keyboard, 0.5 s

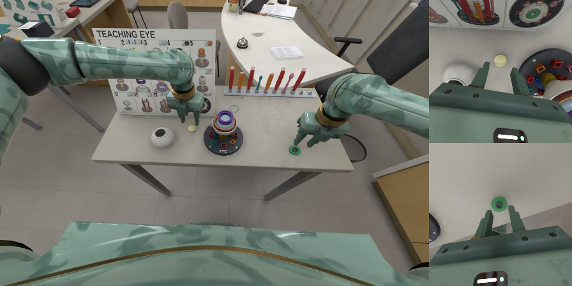R 307 420 257, 1 100 1, 98 -1 -21, 34. L -93 422 355, 0 100 -1, 98 0 -21, 46. Base. Camera 478, 0 86 52, 100 0 0

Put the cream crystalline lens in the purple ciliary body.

L> f30 w1
